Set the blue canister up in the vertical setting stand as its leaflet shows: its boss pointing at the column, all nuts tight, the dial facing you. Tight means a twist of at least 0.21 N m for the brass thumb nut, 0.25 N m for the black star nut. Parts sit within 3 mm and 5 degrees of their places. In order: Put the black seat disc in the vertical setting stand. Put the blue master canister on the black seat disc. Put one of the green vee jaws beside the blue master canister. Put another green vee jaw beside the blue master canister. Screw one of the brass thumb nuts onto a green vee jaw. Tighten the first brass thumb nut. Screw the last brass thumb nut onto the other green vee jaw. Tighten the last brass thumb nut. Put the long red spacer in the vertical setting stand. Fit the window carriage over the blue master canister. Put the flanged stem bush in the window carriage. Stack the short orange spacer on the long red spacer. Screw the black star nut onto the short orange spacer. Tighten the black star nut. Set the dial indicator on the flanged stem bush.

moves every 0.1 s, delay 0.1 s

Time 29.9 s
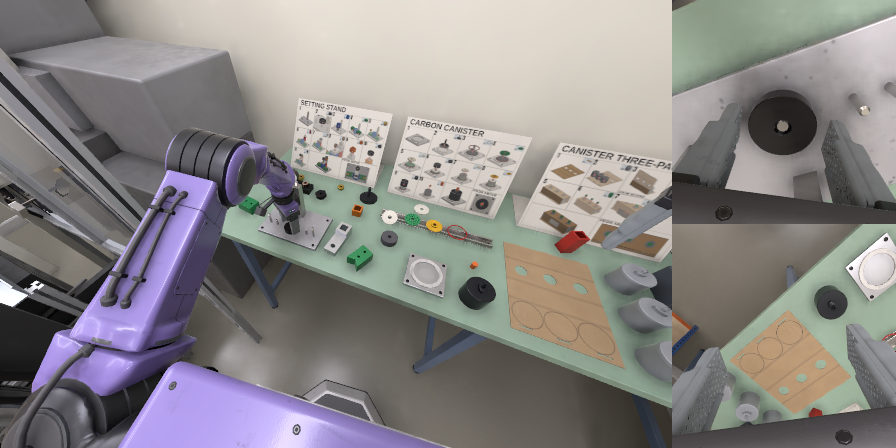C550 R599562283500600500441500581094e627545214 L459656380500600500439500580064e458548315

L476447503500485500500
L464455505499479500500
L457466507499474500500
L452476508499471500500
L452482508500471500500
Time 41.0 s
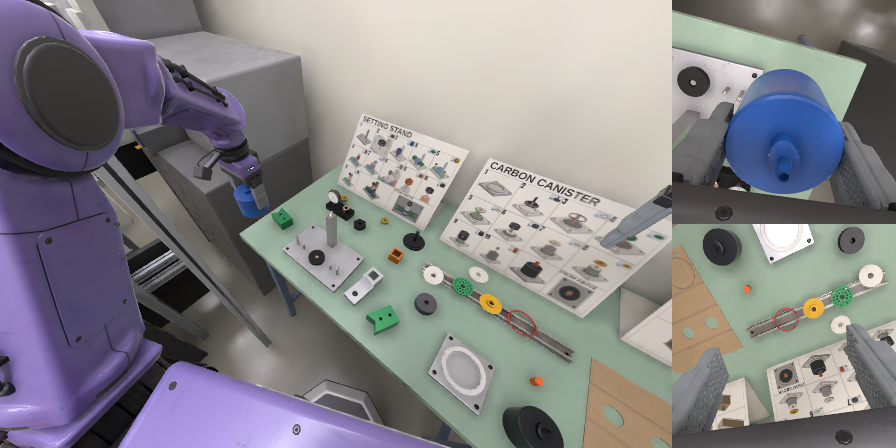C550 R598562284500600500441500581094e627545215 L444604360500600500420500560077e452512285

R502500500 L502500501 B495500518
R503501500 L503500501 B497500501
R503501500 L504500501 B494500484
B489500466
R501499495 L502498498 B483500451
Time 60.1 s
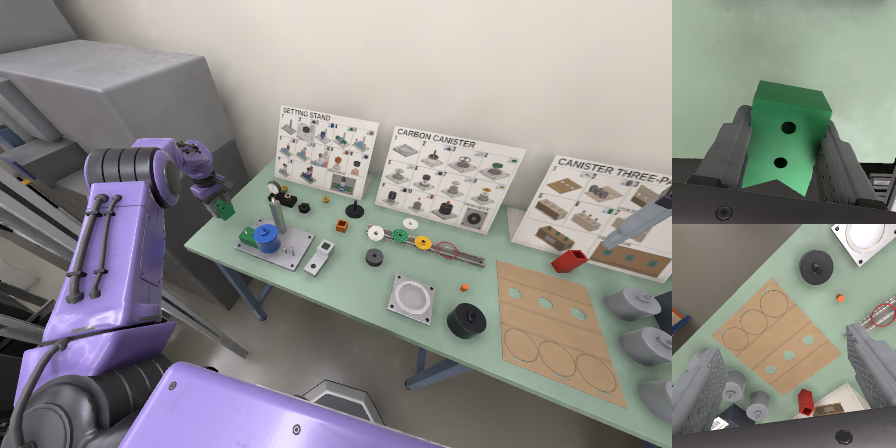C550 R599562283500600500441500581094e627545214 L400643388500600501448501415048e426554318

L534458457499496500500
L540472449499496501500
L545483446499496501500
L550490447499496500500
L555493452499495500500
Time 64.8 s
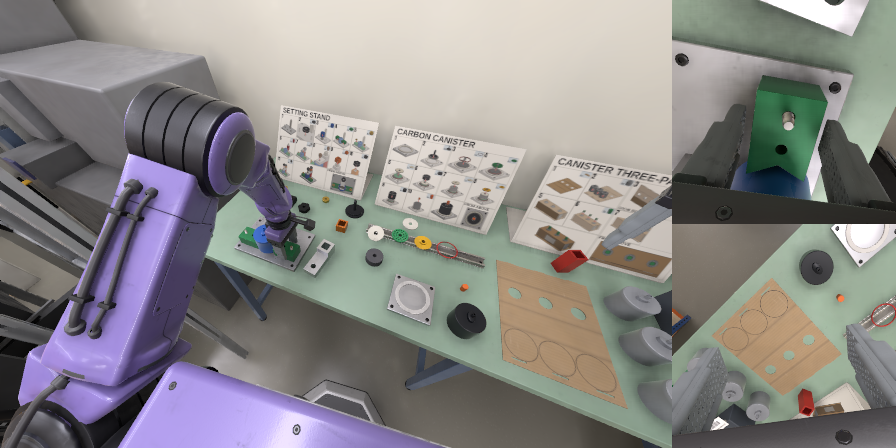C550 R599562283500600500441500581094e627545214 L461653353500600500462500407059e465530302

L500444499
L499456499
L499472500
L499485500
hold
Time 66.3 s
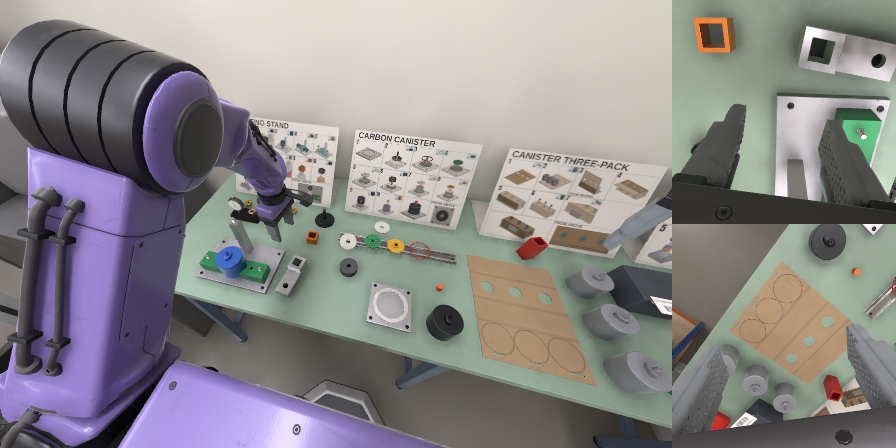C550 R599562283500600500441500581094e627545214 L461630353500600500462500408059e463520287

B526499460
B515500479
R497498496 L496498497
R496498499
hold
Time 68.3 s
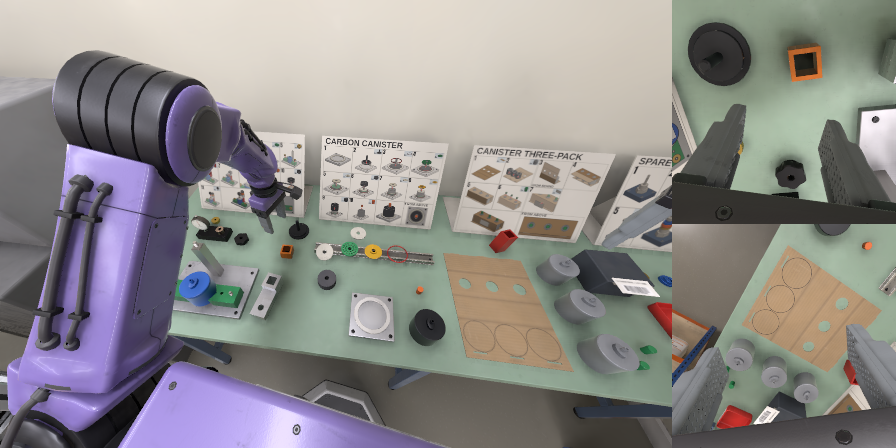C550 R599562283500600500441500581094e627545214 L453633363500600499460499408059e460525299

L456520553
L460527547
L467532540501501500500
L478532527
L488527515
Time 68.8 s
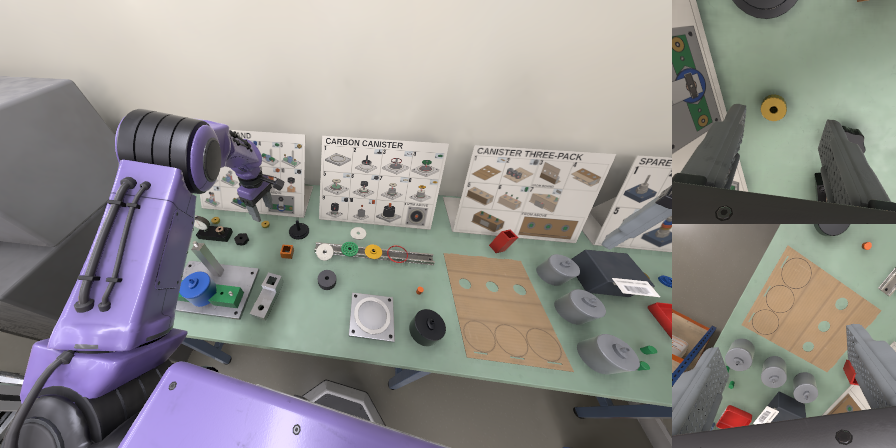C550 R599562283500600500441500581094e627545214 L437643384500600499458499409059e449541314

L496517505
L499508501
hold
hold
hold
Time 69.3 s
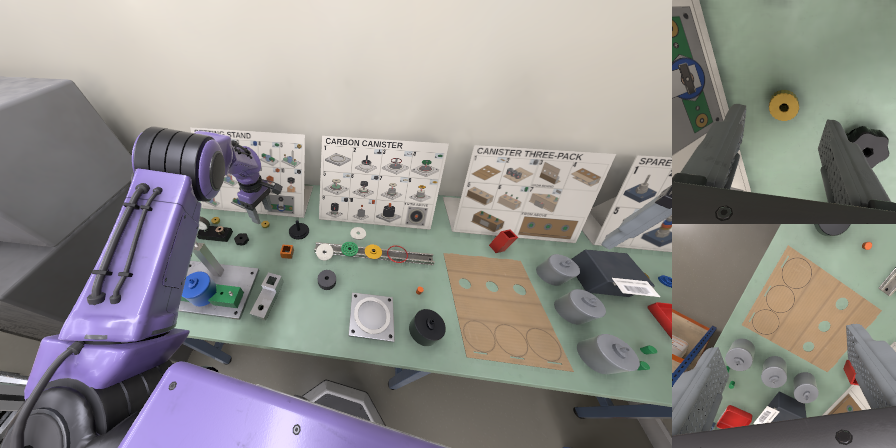C550 R599562283500600500441500581094e627545214 L434649387500600500458500409059e446548317

L500506500500500500491
L500513500
L499525500
L498534500
L498535500
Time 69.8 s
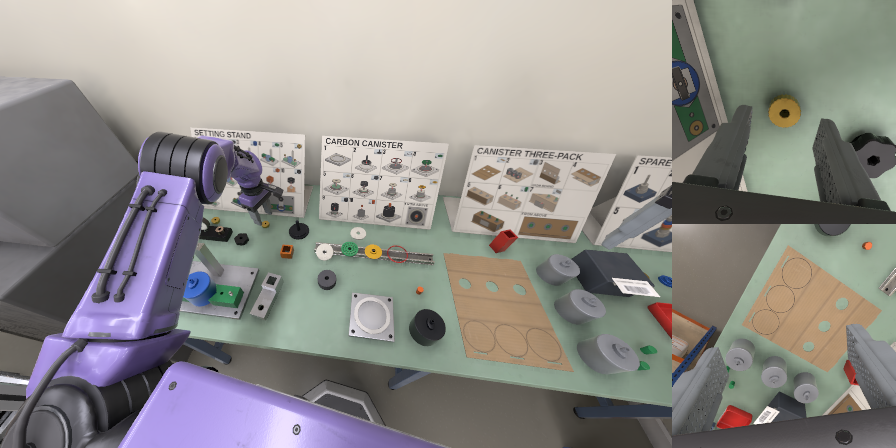C550 R599562283500600500441500581094e627545214 L434654387500600500458500409050e446550318

L499528501
L500517500
hold
hold
L500501499
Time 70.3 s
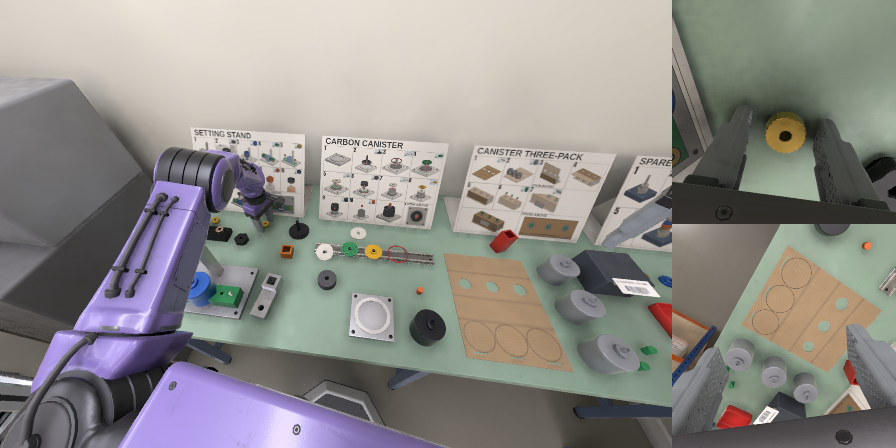C550 R599562283500600500441500581094e627545214 L434662387500600500458500409050e446557320

hold
hold
hold
L500500500500500500469
hold
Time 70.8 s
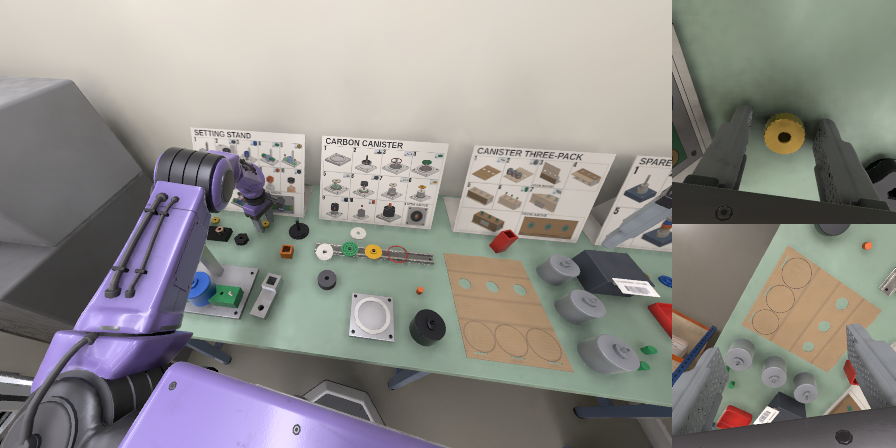C550 R599562283500600500441500581094e627545214 L434663387500600500458500409050e446557320

hold
hold
L500498500
L500493500
L500485500
L502470498
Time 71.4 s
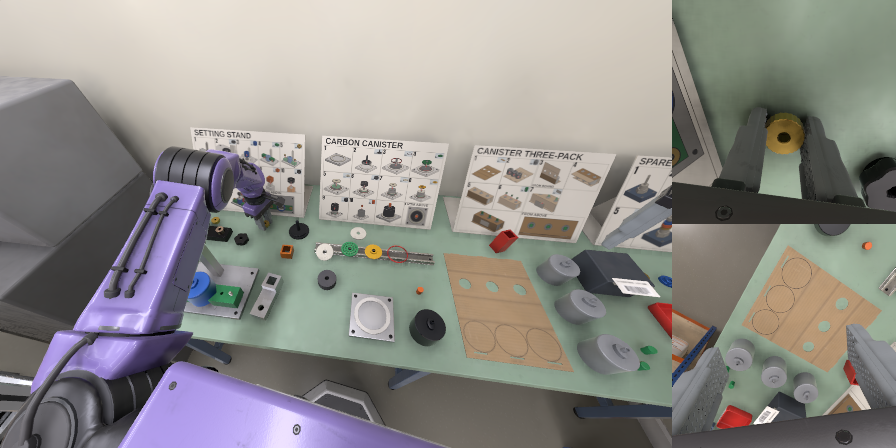C550 R599562283500600500441500581094e627545214 L434662386500600500458500409029e446557320

L506456495
L514447489
L523444481500501500500
L534451473
L543460466
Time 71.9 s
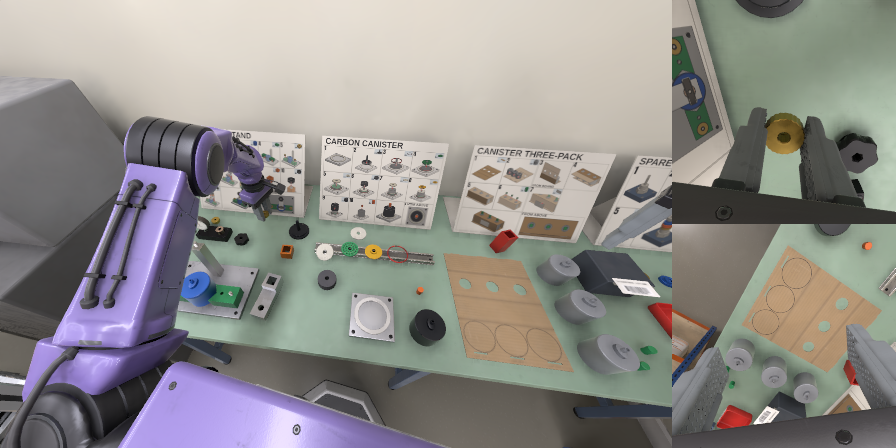C550 R599562283500600500441500581094e627545214 L439644383500600501458501409029e448544315

L550471461499502500500
L553479458
L554484456499502500500
L555487456e534477465
L553488458499501500500e527480467
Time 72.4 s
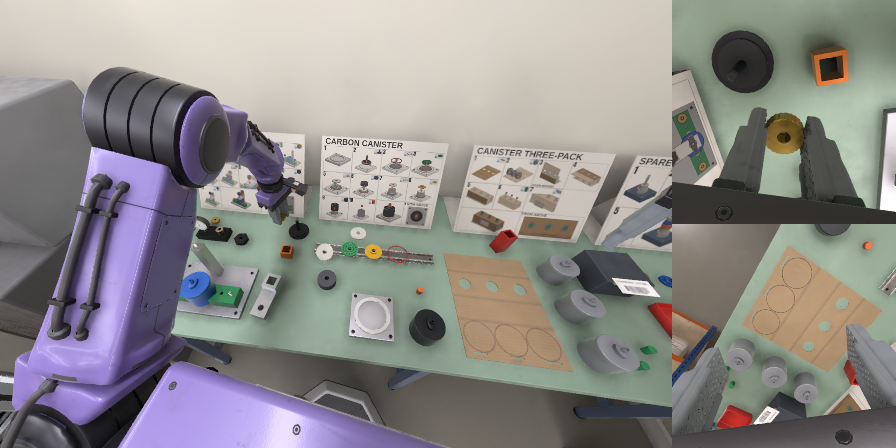C550 R599562283500600500441500581094e627545214 L459633368500600501456501410029e460528302

L549489461499501500500e518482470
L538492469e507485478
L527494478e499489486
L516497488500501499500e496493494
hold
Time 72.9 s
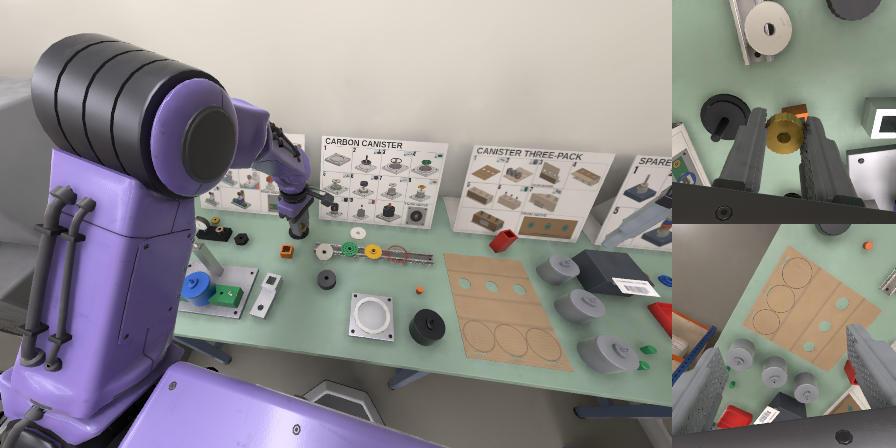C550 R599562283500600500441500581094e627545214 L475630355499600500454500411029e467521291

hold
hold
hold
L500499499
B498500504
B492500516
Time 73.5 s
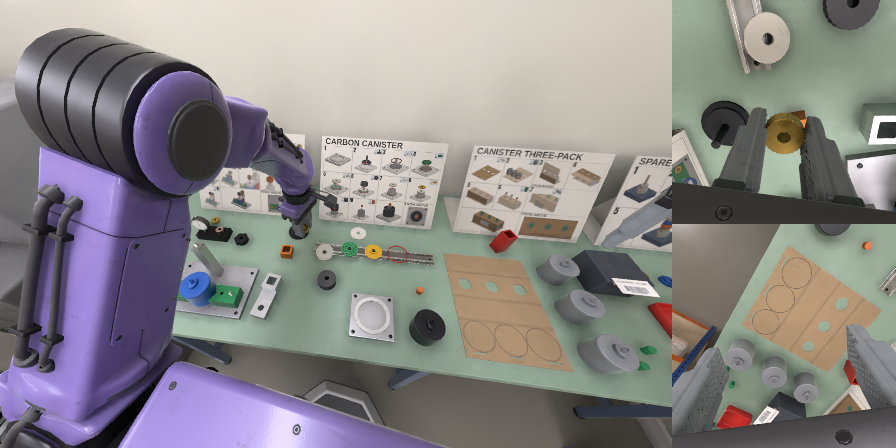C550 R599562283500600500441500581094e627545214 L476630354500600501454501411029e466520291

B483499534
R498499498 L497499498 B475499552
R496498497 B470498564
R496498498 B467498570
L498499499 B466498570
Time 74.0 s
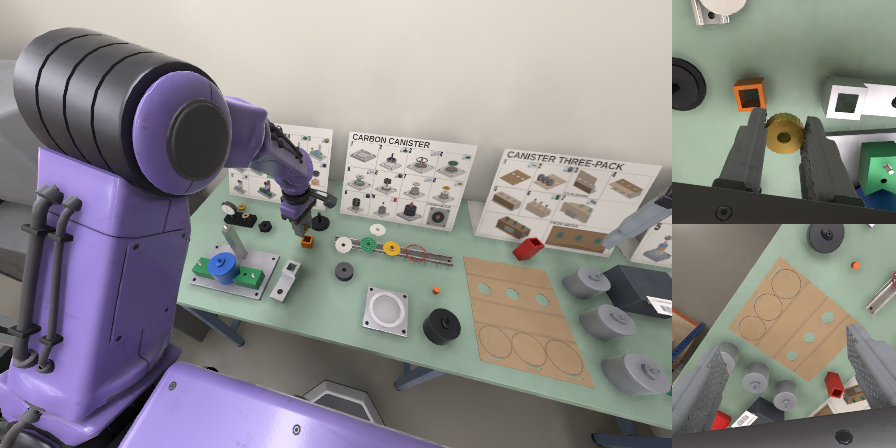C550 R599562283500600500441500581094e627545214 L476630354500600500454500411029e466520290

B469498564
B474498554
B482499539
L502501501 B491499519
R502501502 L503501502499500501500
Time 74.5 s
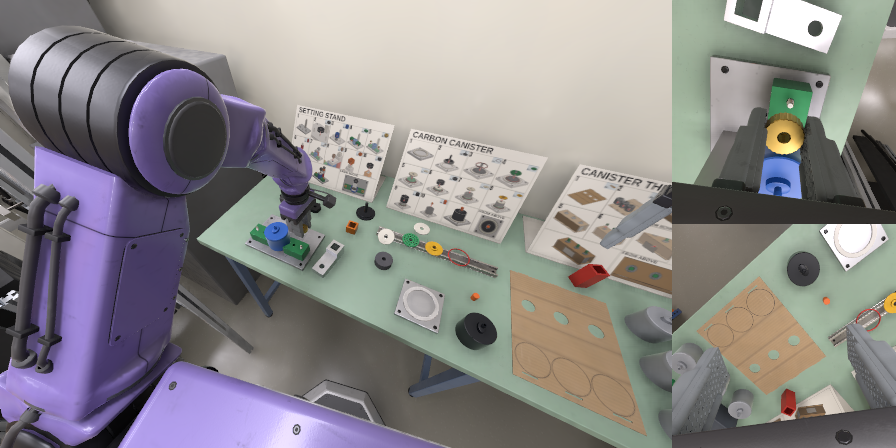C549 R598562284500600500441500581094e627545215 L476629354501600501454501411029e466520291

R503501502
hold
hold
L499499499
hold
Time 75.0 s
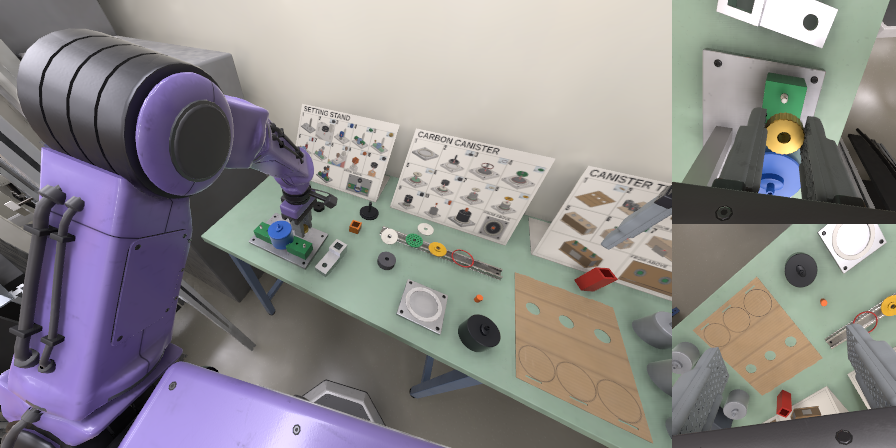C550 R598562283500600500441500581094e626545214 L476630354499600500454500411029e466520290

hold
R501501501
hold
hold
hold
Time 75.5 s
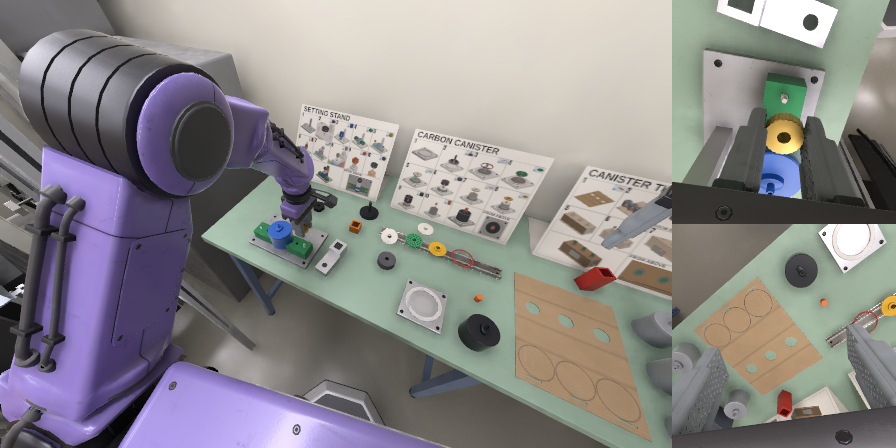C550 R599562283500600500441500581094e627545214 L476630354500600500454500411029e466520290

hold
hold
L498505502 B500500500
L496510503
L495516502
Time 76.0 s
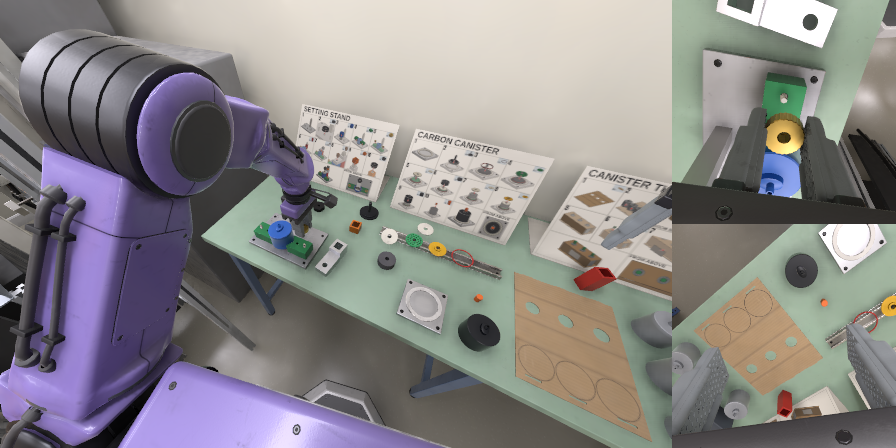C550 R599562283500600500441500581094e627545214 L476630354500600500454500411029e466520291

L496518501
L498514501
hold
hold
hold
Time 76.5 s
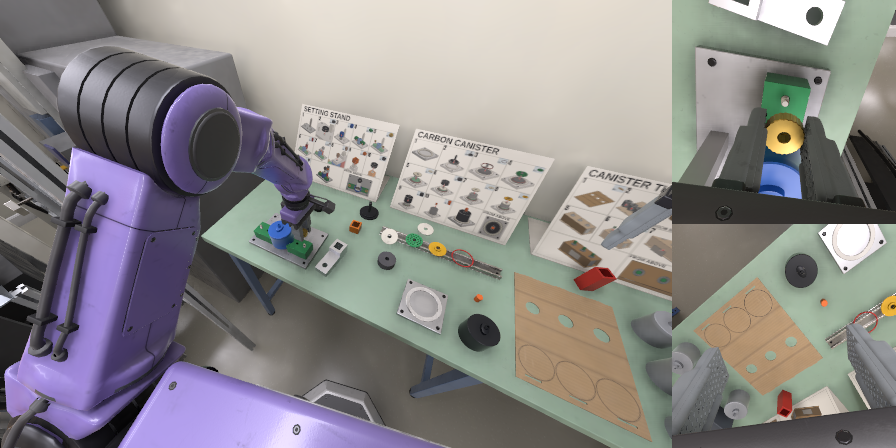C550 R599562283500600500441500581094e627545214 L475636355500600500454500411029e466523294

hold
hold
L500507499
L499514499
L499524499
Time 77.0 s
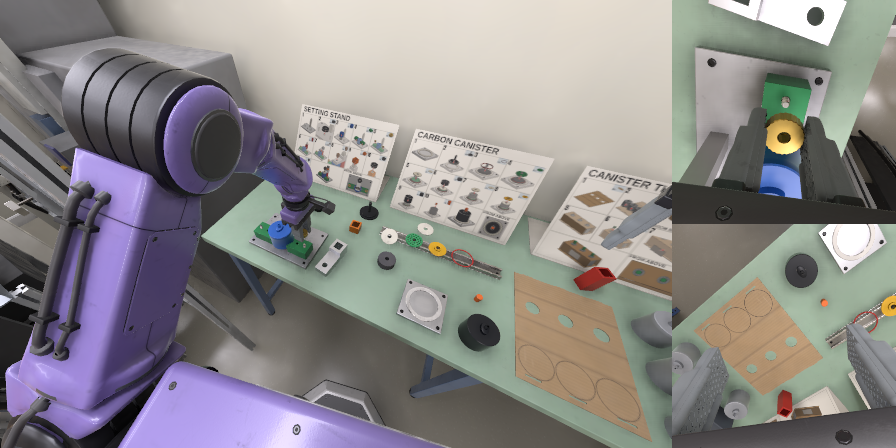C550 R599562283500600500441500581094e627545214 L475637355500600500454500411029e466523294

L499529499500500499500
L499527499
L499521499
L500515499
L500512500
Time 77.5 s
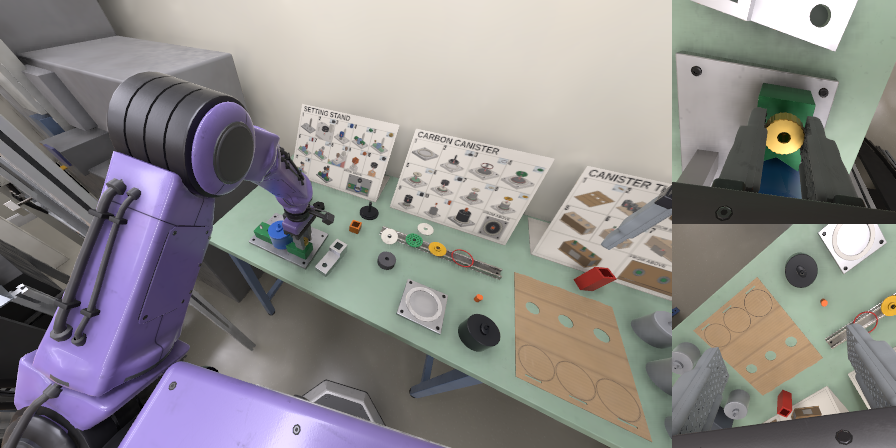C550 R599562283500600500441500581094e627545214 L475647354501600500454500411029e467528299

L500508500
hold
hold
hold
L500501499500513500500
L500501499500529500500
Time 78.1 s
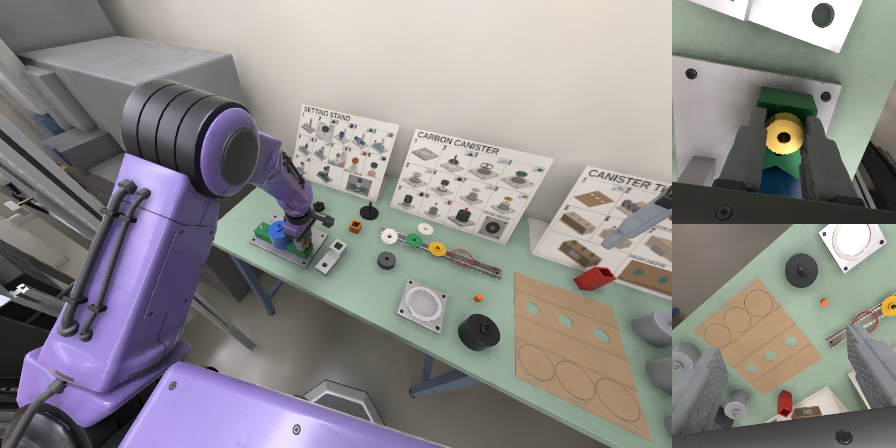C550 R599562283500600500441500581094e627545214 L475649355500600500454500411029e467530301

L500501499500548500500
L500501499500561500500
L500501499500569500500
L500501499500573500500
L500501499500574500500
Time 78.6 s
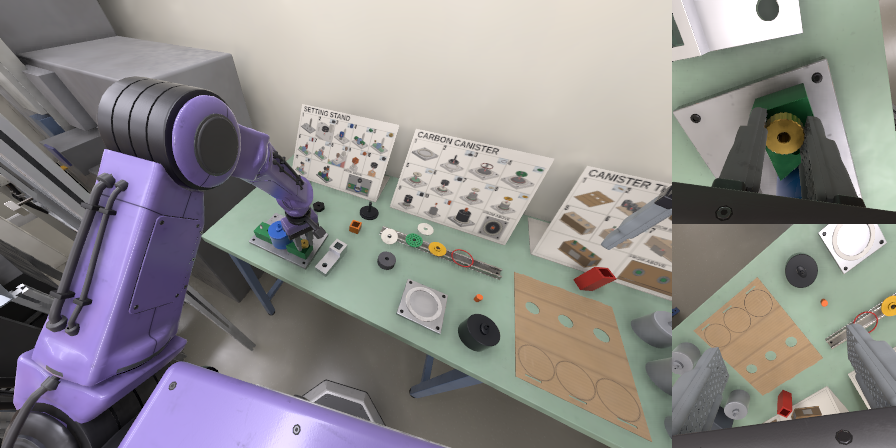C550 R599562283500600500441500581094e627545214 L475649354500600500411500454029e460529303

L500501499500575500500
L500501499500575500500
L500501499500575500500
L500501499500575500500
L500501499500575500500
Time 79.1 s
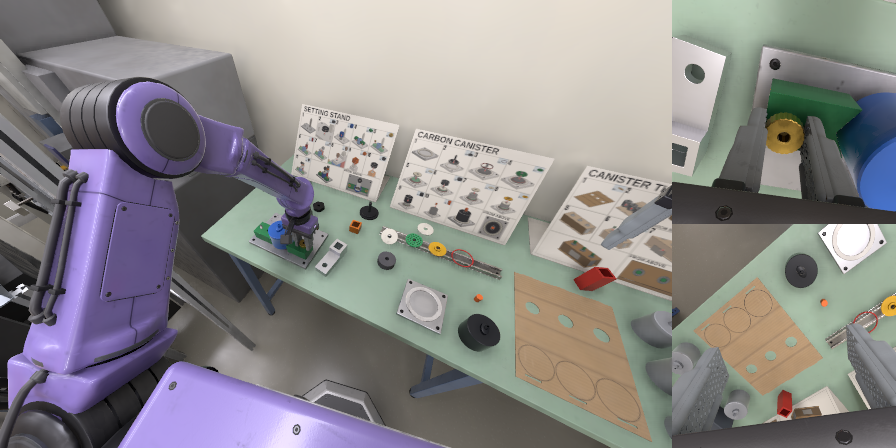C550 R599562283500600500441500581094e627545214 L475649354500600500415500552029e448530307

L500501499500575500500
L500501499500575500500e463516509
L500500499500575499500
L500500499500575499500
L500500499500575499500
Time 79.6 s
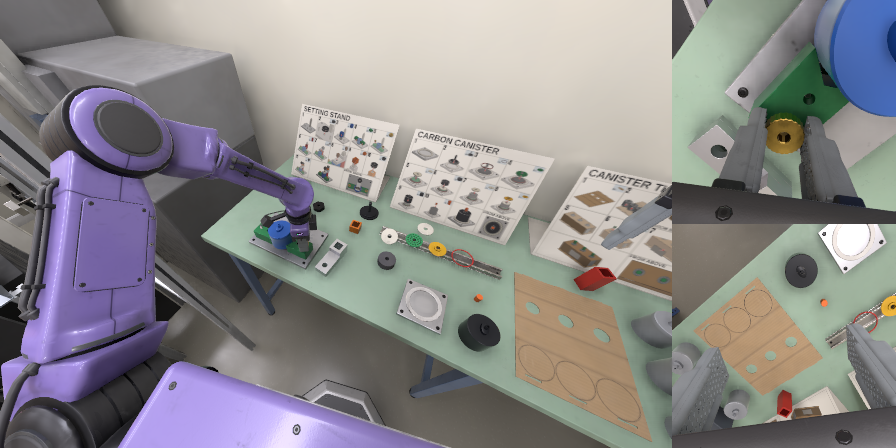C550 R599562283500600500441500581094e627545214 L475649354500600500501500600029e435535310

L500500499500575499500
L500500499500575499500
L500500499500575499500
L500500499500575499500
L500500499500575499500e476525504
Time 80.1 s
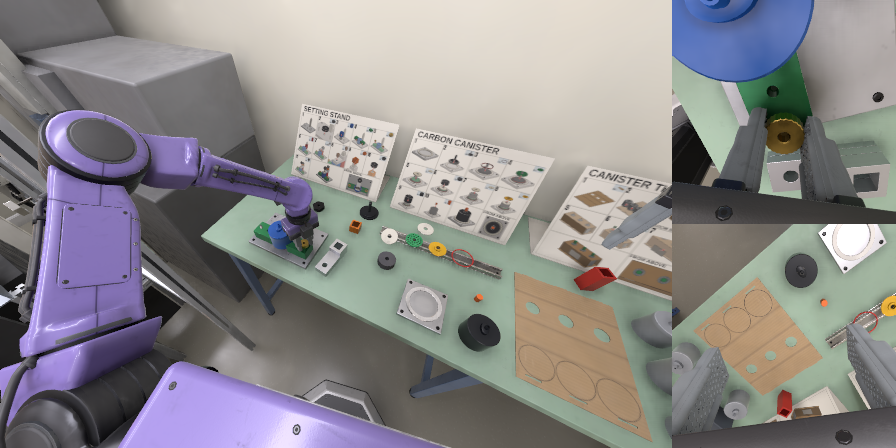C550 R599562283500600500441500581094e627545214 L475649354500600500586500551029e423543312

L500500499500575499500
L500500499500575499500
L500500499500574499500
L500500499500573499500
L500500499500565499500e486518500
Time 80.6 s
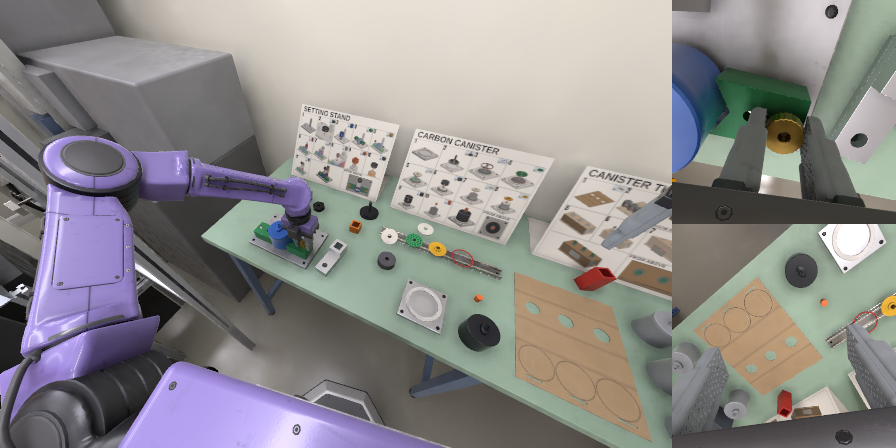C550 R599562283500600500441500581094e627545214 L475649354500600500587500451029e415551313

L500500499500554500500
L500500499500536500500
hold
hold
hold
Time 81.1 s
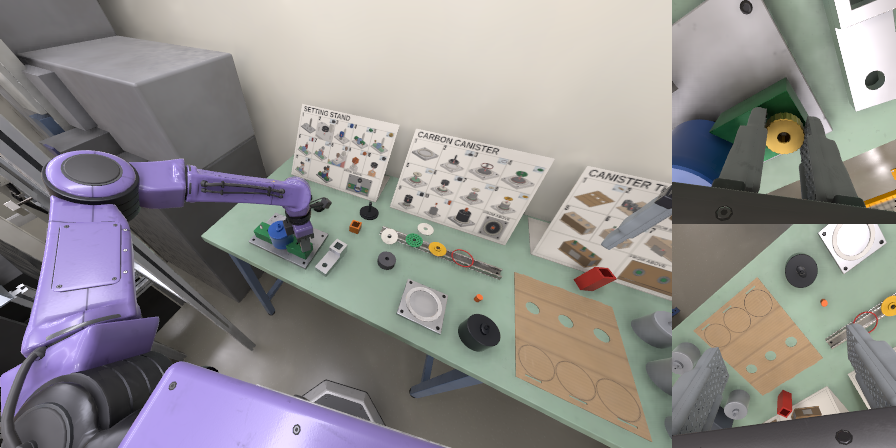C550 R599562283500600500441500581094e627545214 L475649354500600500537500407029e412556313

hold
hold
L500500499500500499510
hold
hold
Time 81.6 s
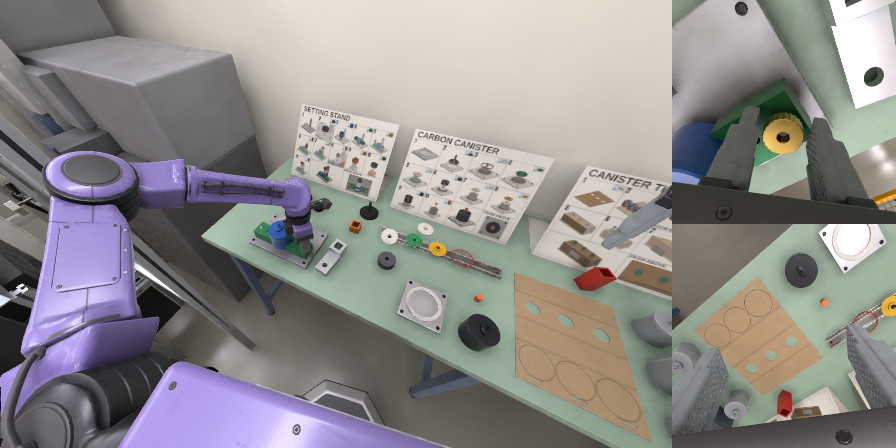C550 R599562283500600500441500581094e627545214 L475649354500600500535500406039e412556313

hold
L500500501500493500500
L500500501500480500500
L500500500500463500500e505493500
L500500500500448500500
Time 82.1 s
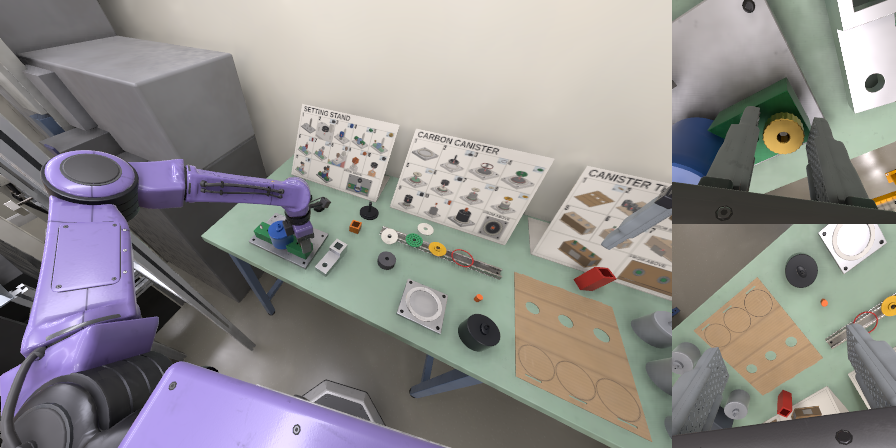C550 R599562283500600500441500581094e627545214 L475649354501600500546500411039e412556313

L500500499499437500500
L500499500499432500500
L500499500499430500500e514482499
L500499500500429500500
L500500500500429501500
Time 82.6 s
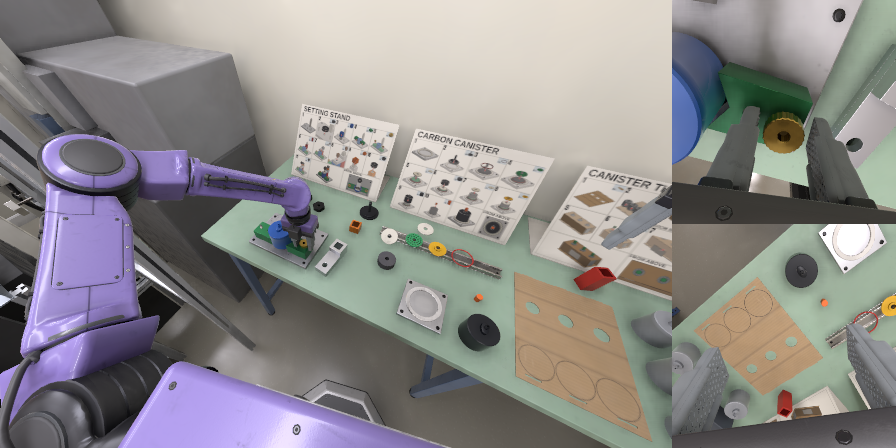C550 R599562283500600500441500581094e627545214 L475649354501600500598499478039e416550313

L499500500500428501500
L500500500500428500500e521481497
L500499501500428500500
L500500500500429500500
L499500500499429500500
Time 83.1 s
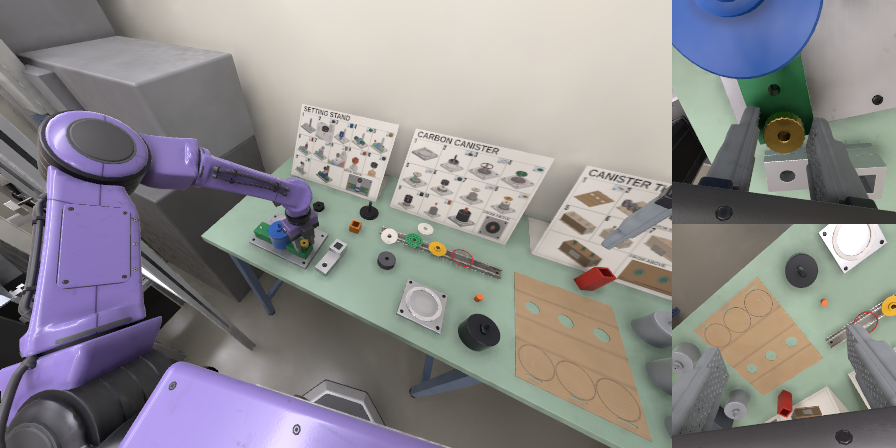C550 R599562283500600500441500581094e627545214 L475649354500600500571500570039e424542312

L499499500499429500500
L500499500500429500500
L500499500500429500500
L500500500500429500500e529486493
L499500500500429500500
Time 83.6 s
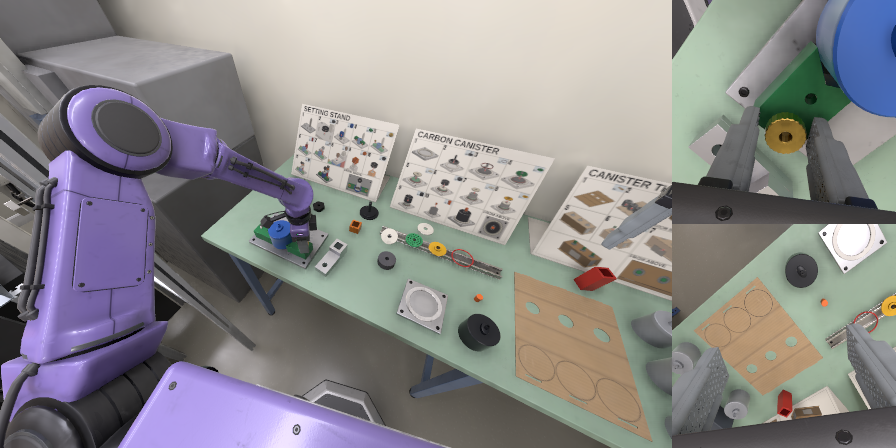C550 R599562283500600500441500581094e627545214 L475649354500600500481500598039e436534310

L499500501499429500500
L500500501499429500500
L500500501500429500500
L500499500500429500500
L500499500500429500500
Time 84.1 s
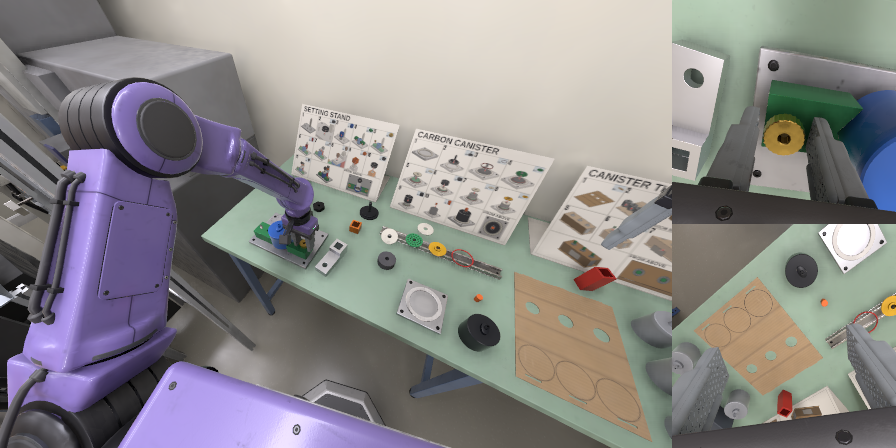C550 R599562283500600500441500581094e627545214 L475649354500600500407500537039e448531307

L500499500500429500500
L500500500500429500500
L500500500500434500500
L500500500500442500500
L500500500500457500500
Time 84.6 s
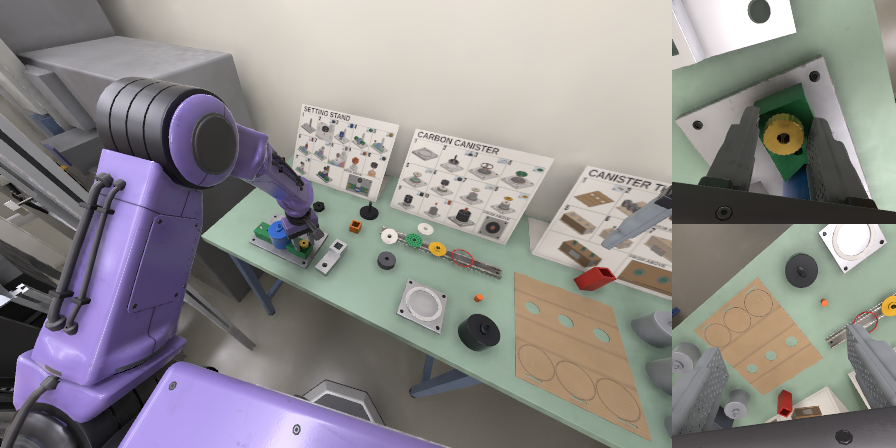C550 R599562283500600500441500581094e627545214 L475649354500600500417500445039e461529303

L500500500500475500500
hold
hold
hold
hold
L500500500500500500480
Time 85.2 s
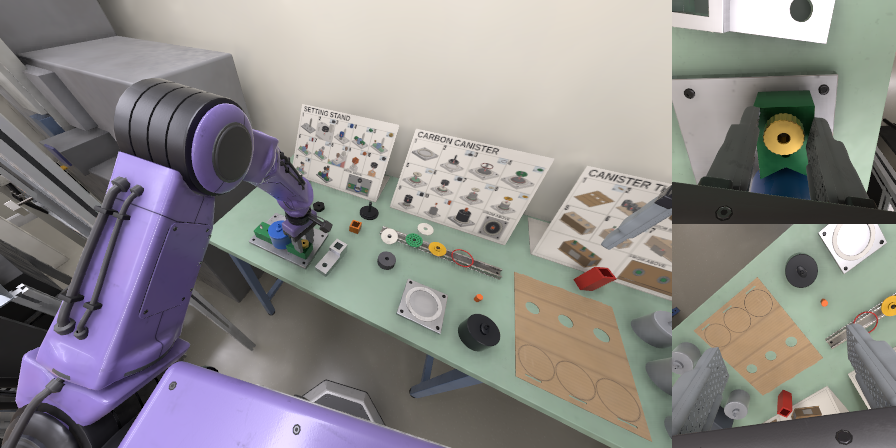C550 R599562283500600500441500581094e627545214 L475649354500600500437500423039e465530301

hold
hold
hold
L500500500500502500500
L500500500500513500500
L500500500500527500500
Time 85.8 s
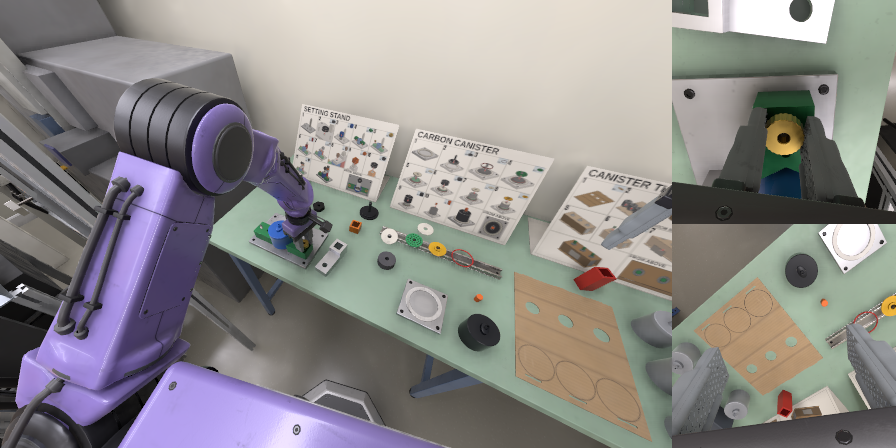C550 R599562283500600500441500581094e627545214 L475649354500600500436500423029e465530302

L500500500500545500500
L500500500500558500500
L500500500500566500500
L500500500500570500500e467501510
L500500500500571500500
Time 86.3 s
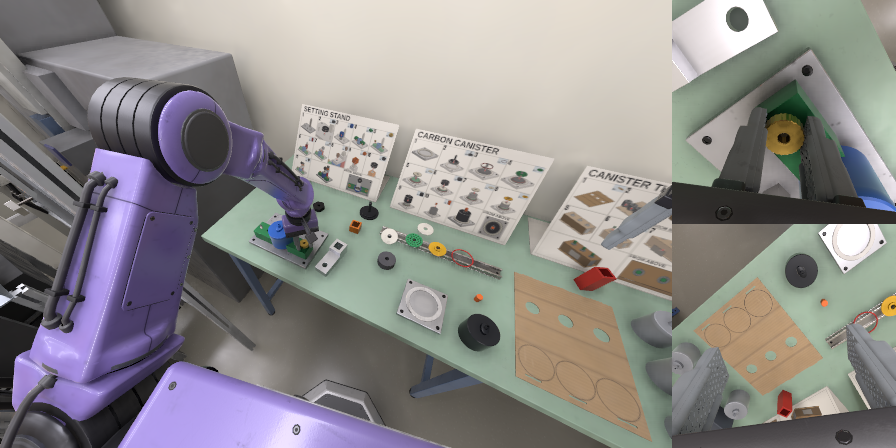C550 R599562283500600500441500581094e627545214 L475649354500600500402500481029e459529304

L500500500500571500500
L500500500500571500500
L500500500500571500500
L500500500500571500500
L500500500500571500500
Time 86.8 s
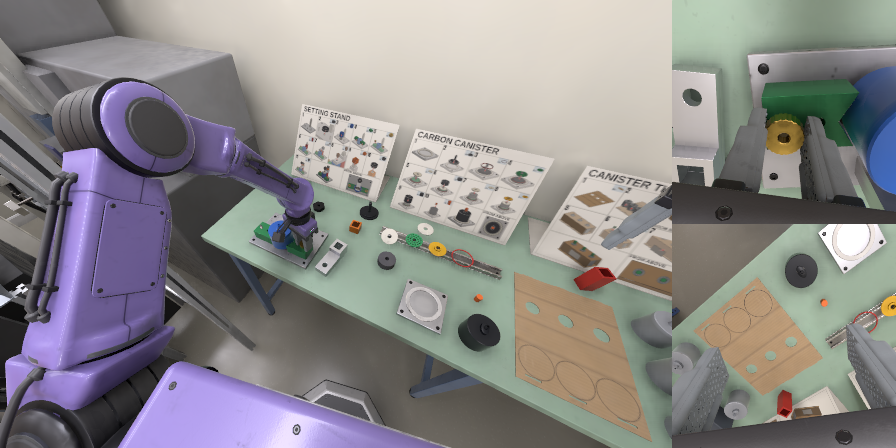C550 R599562283500600500441500581094e627545214 L475649354500600500431500572029e445531307

L500500500500571500500
L501499500500571500500
L501499500500571500500
L501499499500571499500e467519507
L501499499500571499500
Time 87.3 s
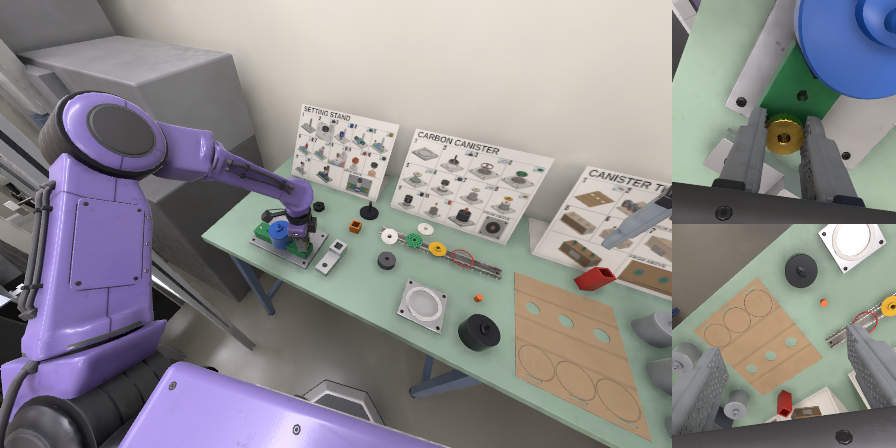C550 R599562283500600500441500581094e627545214 L475649354500600500522500598029e433536310

L501499499500571499500
L500499499500571499500
L500499499500571500500e474522503
L500499499500571500500
L500499499500571500500
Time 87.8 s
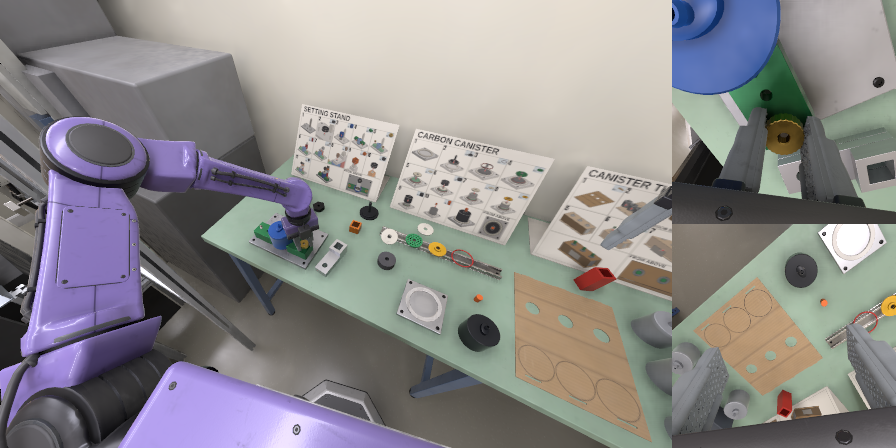C550 R599562283500600500441500581094e627545214 L475650354500600500594500535029e422544312

L500499499500571499500
L500499499500571500500
L500499499500571500500e484520501
L500499499500570500500
L500499499500563500500
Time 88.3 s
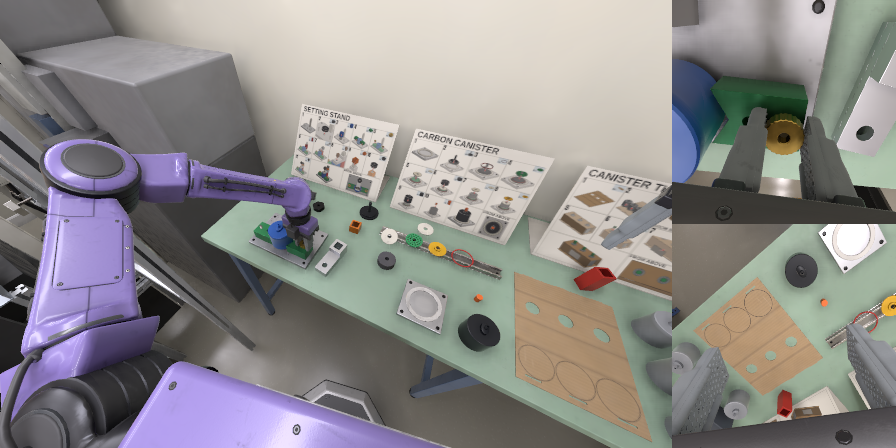C550 R599562283500600500441500581094e627545214 L475649354500600500586500449029e415552313

L500499499500552500500
L499499499500534500500
L499499499500518500500
hold
hold
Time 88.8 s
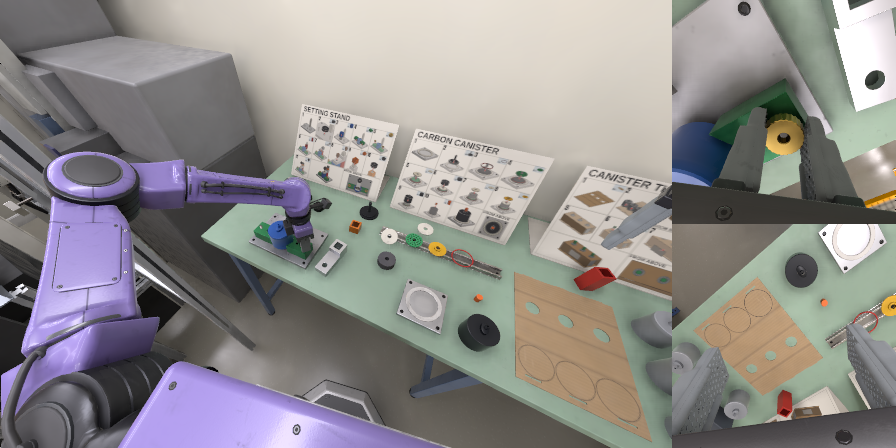C550 R599562283500600500441500581094e627545214 L475650354500600500536500407029e412557313

hold
hold
L499499499500500500510
hold
hold
hold
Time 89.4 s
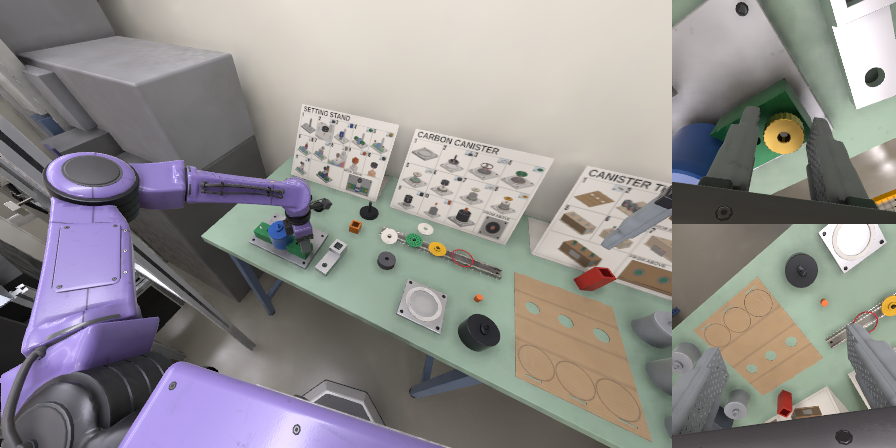C550 R599562283500600500441500581094e627545214 L475649354500600500535500406039e411557313

L500500500500492500500
L501500500500480500500
L500500500500463500500e504494500
L500500500500448500500
L500500500500438500500
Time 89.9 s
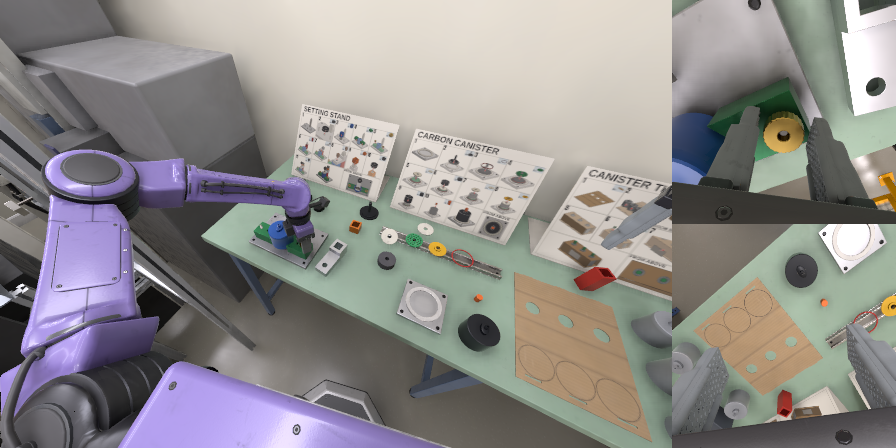C550 R599562283500600500441500581094e627545214 L475649354500600500551500414039e412556313

L500500500500432500500
L500499500500430500500
L500499500500429500500e515483499
L500499500500429500500
L500500500500428500500
